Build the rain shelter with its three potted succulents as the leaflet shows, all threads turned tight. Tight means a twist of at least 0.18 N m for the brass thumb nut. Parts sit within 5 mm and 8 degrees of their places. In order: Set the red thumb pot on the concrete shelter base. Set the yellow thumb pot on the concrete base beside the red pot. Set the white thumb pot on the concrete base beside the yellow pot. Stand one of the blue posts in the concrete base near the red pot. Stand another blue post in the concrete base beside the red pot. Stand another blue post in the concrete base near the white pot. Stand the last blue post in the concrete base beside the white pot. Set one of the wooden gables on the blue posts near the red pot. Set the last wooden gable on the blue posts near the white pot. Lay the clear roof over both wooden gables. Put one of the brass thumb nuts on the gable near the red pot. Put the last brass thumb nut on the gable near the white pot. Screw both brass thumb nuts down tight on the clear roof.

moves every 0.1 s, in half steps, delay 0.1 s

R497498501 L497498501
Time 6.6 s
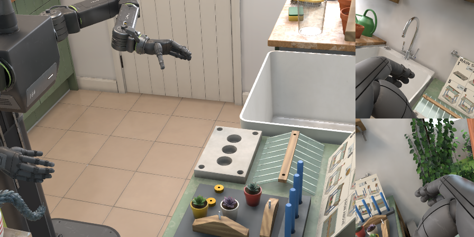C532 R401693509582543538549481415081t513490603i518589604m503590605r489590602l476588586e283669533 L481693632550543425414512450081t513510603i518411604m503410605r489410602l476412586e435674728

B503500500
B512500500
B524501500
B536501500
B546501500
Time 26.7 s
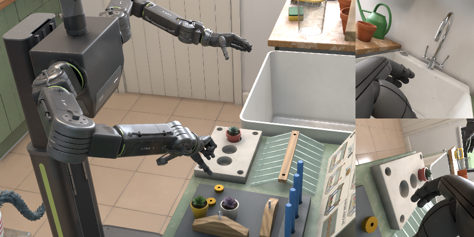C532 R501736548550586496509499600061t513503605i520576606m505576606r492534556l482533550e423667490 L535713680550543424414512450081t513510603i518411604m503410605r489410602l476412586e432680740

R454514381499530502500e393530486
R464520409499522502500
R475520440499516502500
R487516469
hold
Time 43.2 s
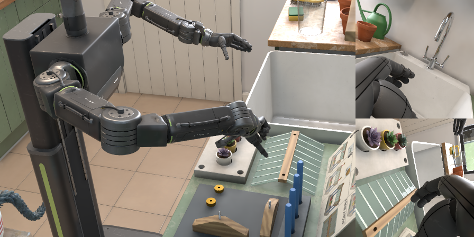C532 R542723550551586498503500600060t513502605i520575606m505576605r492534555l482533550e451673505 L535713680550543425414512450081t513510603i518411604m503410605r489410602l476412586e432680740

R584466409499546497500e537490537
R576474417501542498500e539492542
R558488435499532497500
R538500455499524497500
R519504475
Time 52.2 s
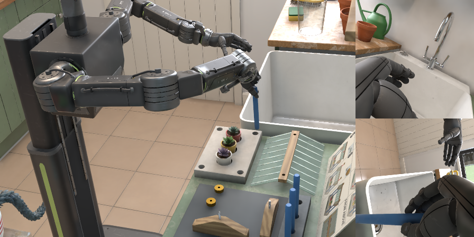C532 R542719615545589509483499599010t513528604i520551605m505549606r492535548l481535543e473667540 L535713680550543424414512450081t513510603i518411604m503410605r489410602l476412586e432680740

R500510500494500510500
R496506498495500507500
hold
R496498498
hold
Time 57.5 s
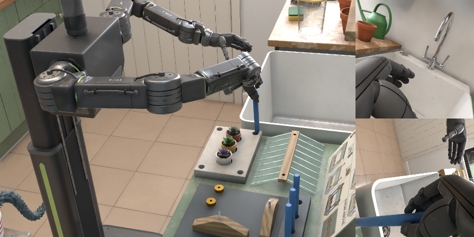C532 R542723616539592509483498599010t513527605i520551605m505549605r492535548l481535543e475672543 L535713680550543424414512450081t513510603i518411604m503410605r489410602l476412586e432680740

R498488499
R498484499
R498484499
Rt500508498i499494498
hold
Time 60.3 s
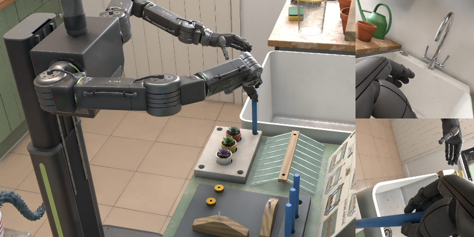C532 R541722614535593511483495598009t512528605i521551605m505549605r492535548l481535543e474672542 L535713680550543424414512450081t513510603i518411604m503410605r489410602l476412586e432680740

R501510503
R499512502
R497512501t502508498i498494498
R496512498
R496512498
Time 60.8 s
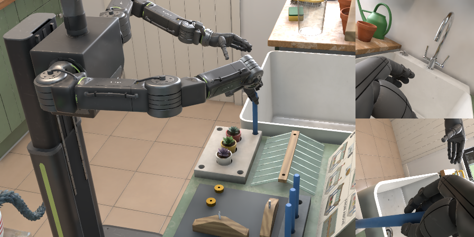C532 R542724615535593511483495598009t512528605i520551605m505549605r492535548l481535543e475674543 L535713680550543424414512450081t513510603i518411604m503410605r489410602l476412586e432680740

R495512496
R496512498
R496512498
R496512498
R496512498e502504505
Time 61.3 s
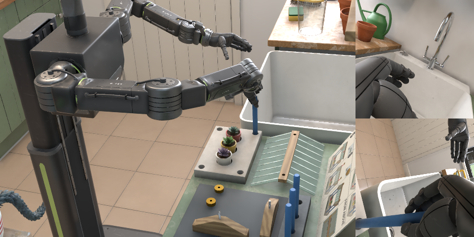C532 R542727615535593511483495598009t513528605i520551605m505549605r492535548l481535543e475676543 L535713680550543424414512450081t513510603i518411604m503410605r489410602l476412586e432680740

Re502500505
hold
hold
R498498499
hold
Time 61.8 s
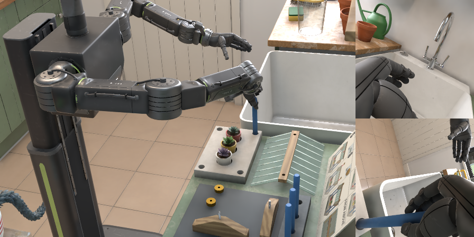C532 R541728615535593511483495598009t513528605i520551605m505549605r492535548l481535543e475676543 L535713680550543424414512450081t513510603i518411604m503410605r489410602l476412586e432680740

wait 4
Rt501506498i499496498m500499499
R496496498t500502500i500498500m500499500
Rt500499500i500501500m500501500
R496494498t500499500i500501500m500501500
R496480498t500498500i500502500m500502500
R499462497t500498500i500502500m500503500
R497438497t500495500i500505500m500507500r500500501l500500501
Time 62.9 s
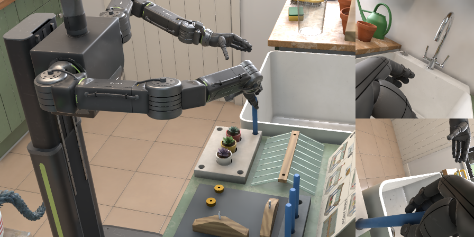C532 R541728615535593511483495598013t512526605i520553605m505550605r492535548l481535543e475675543 L535713680550543424414512450081t513510603i518411604m503410605r489410602l476412586e432680740

R499422491501502498500t500495500i500505500m500508500r500500503l501498502
R501416472501506498500r500499503l500499502
R503420447499510497500r500498503l501498503e484450465
R508442412499516497500r500498503
R512468384498520495500l501499502
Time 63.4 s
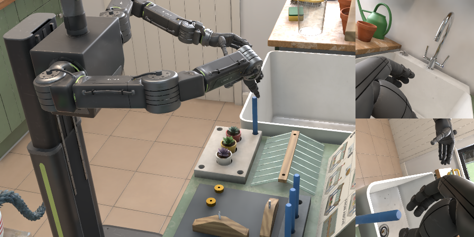C532 R542714611536593510485495599025t512521605i520558606m505559606r492534551l482533546e473668539 L535713680550543424414512450081t513510603i518411604m503410605r489410602l476412586e432680740

R515490365498524495500r500500502
R515502356496526494500l500500501e461494423
R515506355496528494500r500500501l500500501e460494429
R515506355496528494500r500500501l500500501e457498432
R515506356496528494500l500500501e460502440
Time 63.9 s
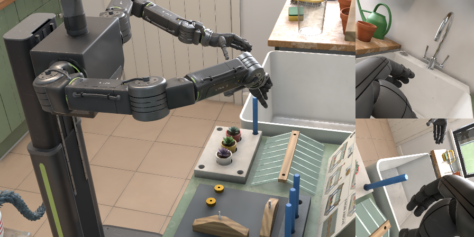C532 R546711586540591502501497600026t512520605i520558606m505559606r492533554l482532548e466665524 L535713680550543424414512450081t513510603i518411604m503410605r489410602l476412586e432680740

R515506355496528494500r500501501e460508444
R515508355496528494500e464506452
R517506355496528494500l500501501e466512457
R517506355496526494500e469510465
R516506353496528494500e472512469
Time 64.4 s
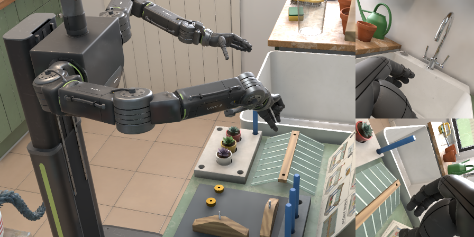C532 R550712557544590492520499598026t512520605i520558606m505559606r492534555l482532550e458666513 L535713680550543424414512450081t513510603i518411604m503410605r489410602l476412586e432680740

R516506353496528494500e476514475
R515508355497528492500e481514479
R516512364496526494500
R513516375496524494500
R509522406497518497500
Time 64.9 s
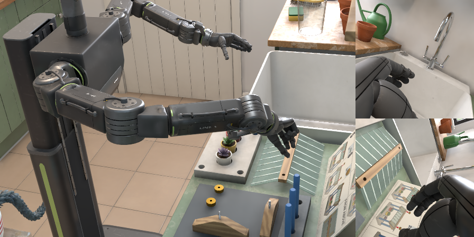C532 R554714528545588482538499593026t512520605i520558606m505559606r492534555l482533550e454668508 L535713680550543424414512450081t513510603i518411604m503410605r489410602l476412586e432680740

R506524440497512497500
R502520470
hold
hold
hold
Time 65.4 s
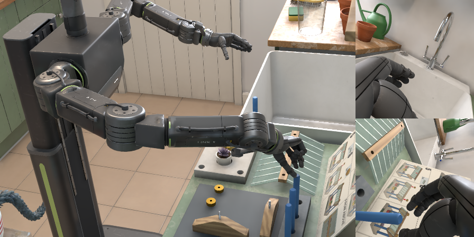C532 R555718515545587477545500589026t512520605i520558606m505559606r492534555l482533550e454672507 L535713680550543424414512450081t513510603i518411604m503410605r489410602l476412586e432680740

hold
R497510501
R497520501
R497536501
R500544500
R500544500
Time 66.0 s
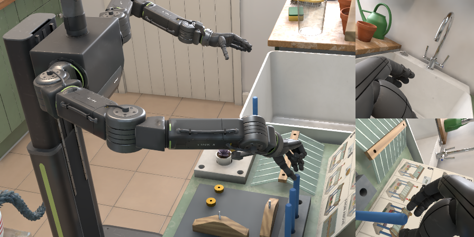C532 R555721515545586477546500589026t512520605i520558606m505559606r492534555l482533550e454674507 L535713680550543424414512450081t513510603i518411604m503410605r489410602l476412586e432680740

R498534499
hold
R496508500
hold
hold
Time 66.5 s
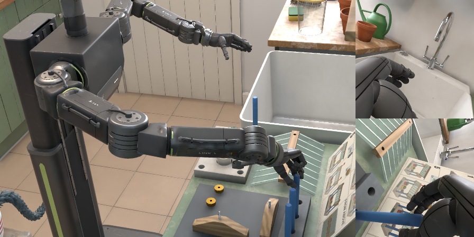C532 R556727515545586477546500589026t512520605i520558606m505559606r492534555l482533550e454677508 L535713680550543424414512450081t513510603i518411604m503410605r489410602l476412586e432680740

hold
R498500499t500506500i500494500m501495500
R498502499
Rt500506500i500494500m500494500
Rt500506500i500494500m500494500
Rt500505500i500494500m500494500
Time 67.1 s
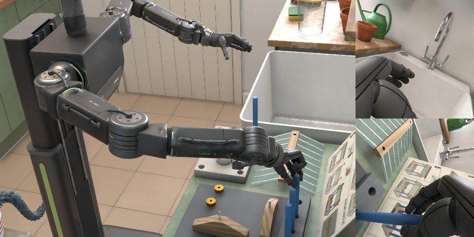C532 R556728516545586477546500589014t512526605i520552606m505553606r492534555l482533550e454678508 L535713680550543424414512450081t513510603i518411604m503410605r489410602l476412586e432680740

Rt500501499i500498499m500494499
Rt501506498i499497499m500498499
Rt502511496i499496498m500497498r500500498l500500498
R497496501m500498498
R496492500t501510497r500500497l501500498
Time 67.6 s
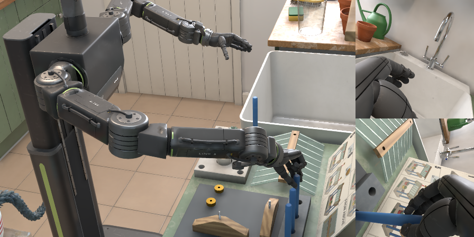C532 R556728516545586477546500589010t513527604i520550606m506551606r492534554l482533549e454678508 L535713680550543424414512450081t513510603i518411604m503410605r489410602l476412586e432680740

R496480498i499495499m499496498l501500498
R496466500r500500498
R495450507502498501500e497470501
R490438518502496501500t500508498i499494498r500500498l500500498
R481438540502490501500
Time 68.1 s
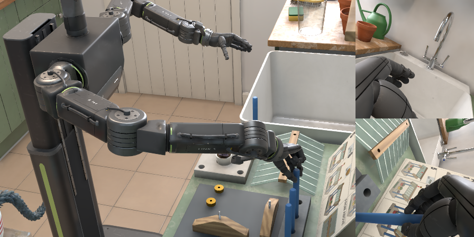C532 R555722516545587477545500589010t513528604i520550606m505551605r492534551l483533547e454675508 L535713680550543424414512450081t513510603i518411604m503410605r489410602l476412586e432680740

R471444564500482500500
R461456588500474500500t501509498r499501498l500501499
R455464603501470503500
R449472617501466503500e492478494
R447476625501464503500e494476500
